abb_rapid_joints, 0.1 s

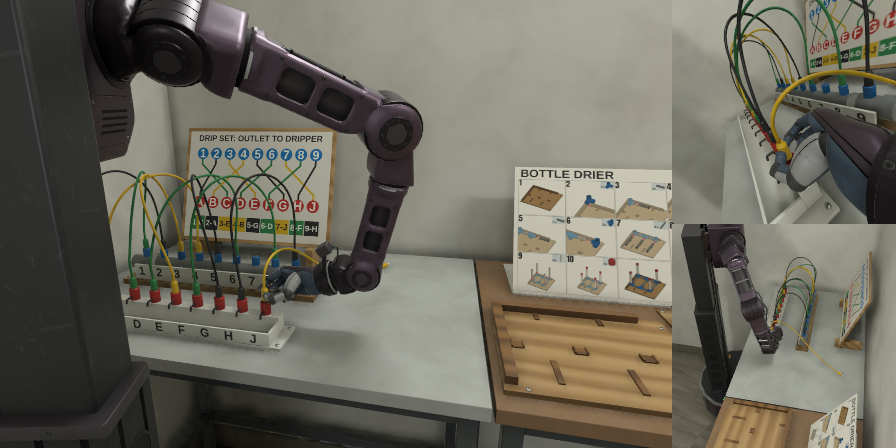R joints 41 68 -118 83 22 56 82, 232 -219 71, -38 82 -44, 90 44 4, 1, tips 16 30 89, 16 49 91, 6 38 53, -8 36 47, -18 35 43. Torso joints 792. Base. Camera -514 -352 420, 96 -1 -27, -1 -100 -1
MoveAbsJ [41.2,67.5,-118.4,82.7,22.2,56.1,81.8], vmax, fine, tool0;
g_MoveTo 1.2;
Set_thumb [16.1,29.6,89.2];
Set_index [16.0,49.0,90.9];
Set_middle [5.5,37.7,53.0];
Set_ring [-8.3,36.0,47.1];
Set_little [-18.0,34.7,42.8];
Set_torso [792.4];
Set_base [0.0,0.0,0.0];

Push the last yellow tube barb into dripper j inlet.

MoveAbsJ [40.3,66.6,-118.4,80.9,22.6,56.8,81.5], vmax, fine, tool0;
g_MoveTo 0.0;
Set_thumb [16.6,46.7,79.6];
Set_index [19.7,29.9,76.9];
Set_middle [5.5,37.7,53.1];
Set_ring [-8.4,36.0,47.1];
Set_little [-17.5,33.9,43.3];
